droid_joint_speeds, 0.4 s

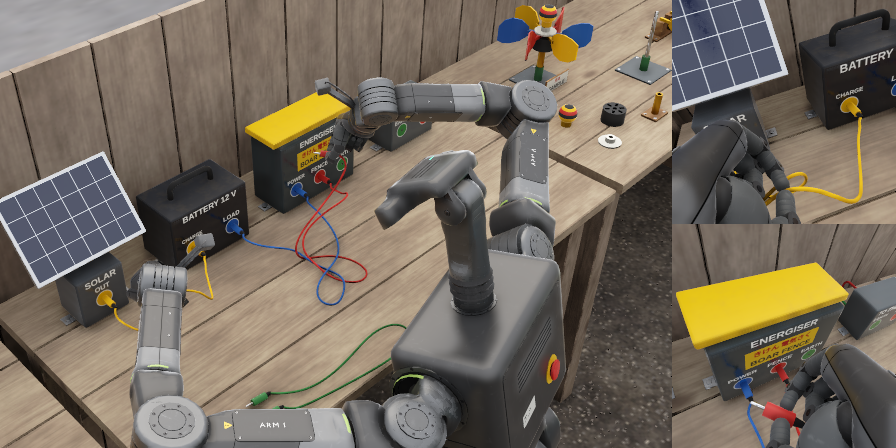R joints 149 66 -114 114 -101 90 -63, 519 -345 183, 32 30 -90, 43 -89 -14, 2, tips 19 34 106, 19 56 108, 7 45 63, -10 43 56, -22 42 51. L joints 120 44 -102 99 89 -43 54, 593 79 111, -4 -42 -90, -97 24 -7, 0, tips 18 -38 106, 19 -53 108, 6 -45 63, -10 -43 56, -22 -42 51. Torso joints 154. Base. Camera -244 975 1236, 38 -68 -63, -87 -49 0

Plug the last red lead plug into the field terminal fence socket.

[0.03, 0.52, -0.07, -0.12, -0.21, 0.16, -0.09, 1.00, 0.000, 0.000, 0.000, 0.000, 0.000, 0.000, 0.000, 0.000, 0.000, 0.000, 0.000, 0.000, 0.000, 0.000, 0.000, -0.20, 0.09, -0.16, 0.28, -0.53, 0.22, 0.40, 1.00, 0.000, 0.000, 0.000, 0.000, 0.000, 0.000, 0.000, 0.000, 0.000, 0.000, 0.000, 0.000, 0.000, 0.000, 0.000, 0.001, 0.000, 0.000, 0.000]
